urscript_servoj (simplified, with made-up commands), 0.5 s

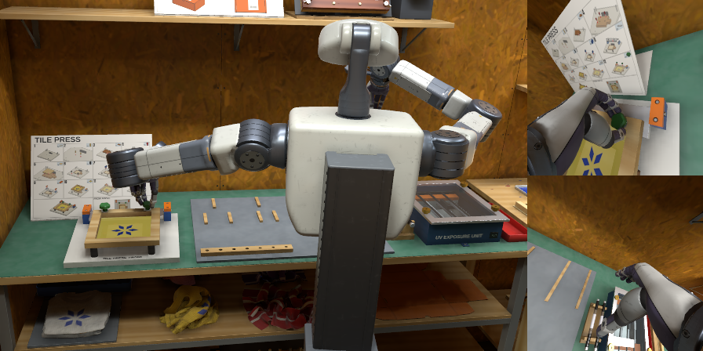R joints 91 33 -67 97 -119 94 -124, 612 -125 406, 0 0 -100, 100 0 0, 96, tips 15 -12 123, 21 106 124, 4 106 125, -13 107 122, -28 104 102. L joints 23 73 -36 87 39 -63 72, 514 600 98, -1 0 -100, -61 -79 1, 28, tips 16 -25 124, 24 -68 125, 6 -68 125, -10 -41 58, -22 -41 53. Torso joints 822. Base. Camera -1191 162 869, 93 3 -36, 4 -100 4
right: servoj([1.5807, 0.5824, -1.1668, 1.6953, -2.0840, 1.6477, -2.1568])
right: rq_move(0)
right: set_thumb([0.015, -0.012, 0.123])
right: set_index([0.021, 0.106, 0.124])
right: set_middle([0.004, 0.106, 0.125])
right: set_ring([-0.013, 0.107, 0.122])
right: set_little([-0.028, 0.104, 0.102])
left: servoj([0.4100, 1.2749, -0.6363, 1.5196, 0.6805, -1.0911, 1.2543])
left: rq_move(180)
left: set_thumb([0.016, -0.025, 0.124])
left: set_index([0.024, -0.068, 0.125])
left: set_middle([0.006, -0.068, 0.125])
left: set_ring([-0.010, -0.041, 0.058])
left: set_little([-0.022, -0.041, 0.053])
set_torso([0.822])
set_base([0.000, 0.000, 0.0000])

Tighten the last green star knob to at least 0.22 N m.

right: servoj([1.5810, 0.5824, -1.1673, 1.6964, -2.0845, 1.6485, -2.1562])
left: servoj([0.4042, 1.4042, -0.7343, 1.3878, 1.4126, -0.5914, 0.0931])
left: rq_move(219)
left: set_thumb([0.017, -0.049, 0.116])
left: set_index([0.023, -0.055, 0.122])
left: set_middle([0.006, -0.058, 0.121])
left: set_ring([-0.011, -0.042, 0.056])
left: set_little([-0.022, -0.042, 0.051])
set_base([0.000, 0.000, -0.0003])
